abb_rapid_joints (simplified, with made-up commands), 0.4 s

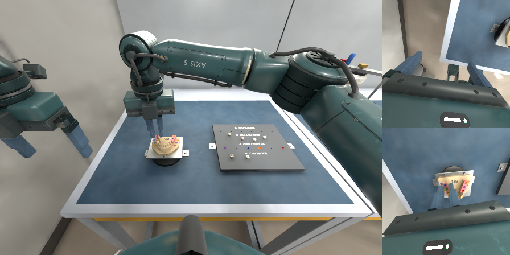R joints 101 -3 -86 76 -79 96 -108, 420 98 77, -1 0 -100, 14 -99 -1, 13. L joints -7 125 26 128 -53 81 -134, 311 277 124, 0 0 -100, 0 -100 0, 110. Torso joints 273. Base. Head 0 40. Camera 115 0 351, 77 0 -64, 0 -100 0
T_ROB_R: MoveAbsJ [101.1,-3.0,-85.8,76.2,-79.2,96.0,-107.9], v10, fine, tool0;
T_ROB_R: g_MoveTo 12.9;
T_ROB_L: MoveAbsJ [-7.5,124.7,26.1,128.4,-53.1,80.7,-134.3], v10, fine, tool0;
T_ROB_L: g_MoveTo 110.0;
Set_torso [273.5];
Set_base [0.0,0.0,0.0];
Set_head [0.1,39.9];

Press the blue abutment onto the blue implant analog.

T_ROB_R: MoveAbsJ [102.5,4.9,-83.9,83.3,-77.5,98.2,-108.0], v150, fine, tool0;
T_ROB_L: MoveAbsJ [-7.5,124.8,26.1,128.3,-53.1,80.7,-134.3], v10, fine, tool0;
Set_base [-0.1,-0.1,0.0];
